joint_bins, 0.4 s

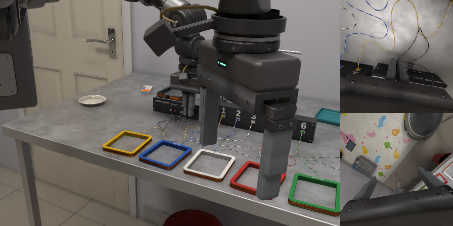R joints -2 117 4 128 -73 23 132, 340 -484 258, -1 0 -100, -1 100 0, 110. L joints 97 12 -120 83 -63 9 -159, 581 160 41, 0 0 -100, -64 77 0, 6. Torso joints 798. Base. Camera 148 -772 444, 34 86 -37, 93 -37 1

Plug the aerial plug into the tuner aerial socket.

128 128 128 128 128 128 128 255 128 128 128 126 128 129 126 0 128 128 128 128
